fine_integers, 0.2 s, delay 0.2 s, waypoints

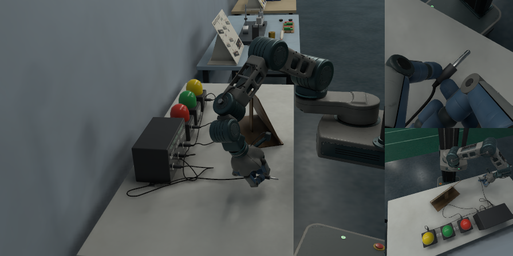R 290 345 44, -29 -45 -84, -12 89 -44, 4, tips 0 -25 157, -24 0 99, 0 -2 146, -21 0 125. Base. Camera -118 1488 833, 45 -78 -44, -88 -47 -6
28998,34528,4378,745,-27436,6618,403,0,-2543,15659,-2357,0,9859,0,-240,14578,-2117,0,12472,0,0,0

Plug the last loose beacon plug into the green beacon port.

31296,34950,9778,-5472,-28758,7167,0,0,-580,14711,-2374,0,9881,0,-1585,13486,-2033,0,12505,9,0,-10
